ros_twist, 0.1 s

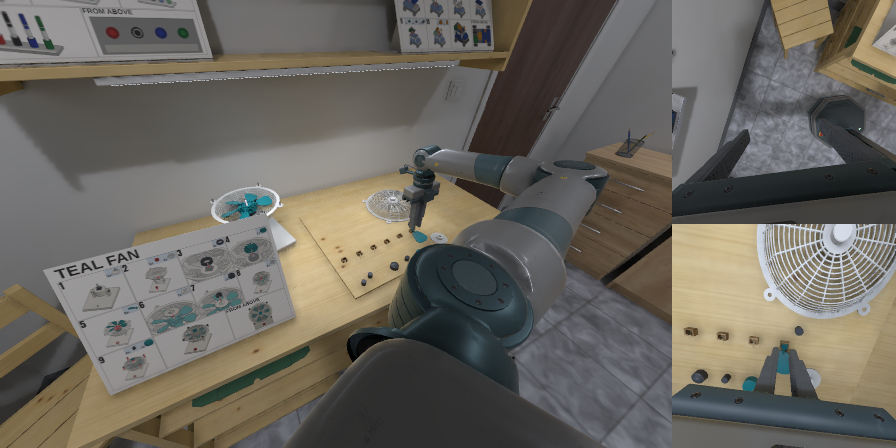R 219 -784 51, -9 4 -99, -45 -90 0, 19. L 378 531 386, 0 0 -100, 0 -100 0, 128. Base. Head -56 40. Camera 99 -71 605, 43 -63 -64, -83 -56 0

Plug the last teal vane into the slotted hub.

right_twist: {linear: {x: -0.001, y: 0.001, z: -0.030}, angular: {x: 0.00, y: 0.00, z: 0.00}}
right_gripper: {position: 0.019}
left_twist: {linear: {x: 0.000, y: 0.000, z: 0.000}, angular: {x: 0.00, y: 0.00, z: 0.00}}
left_gripper: {position: 0.128}
cmd_vel: {linear: {x: 0.000, y: 0.000}, angular: {z: 0.00}}
head: {pan: 0.00, tilt: 0.00}
